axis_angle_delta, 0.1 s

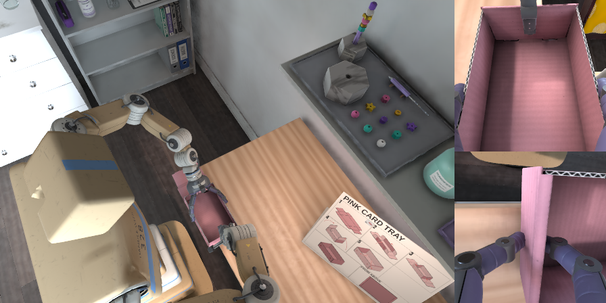R 348 -103 797, -1 26 -97, -3 97 26, 3, tips 0 -11 145, 0 8 145. L 346 15 827, 2 -72 -69, -100 -3 0, 126, tips 0 75 145, 0 -73 146. Base. Camera 191 -345 2058, 25 40 -88, 88 -48 3

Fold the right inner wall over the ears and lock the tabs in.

right position: 0.0 0.0 0.0; rotation: 0.92 -0.39 0.00 0.5; gripper: 0.0; thumb: 0.0 1.8 -0.9; index: 0.0 -3.1 -2.2
left position: 0.0 -0.5 1.7; rotation: 0.94 -0.34 0.03 0.4; thumb: 0.0 0.4 -0.1; index: 0.0 -0.3 -0.1
base: 0.0 0.0 0.0
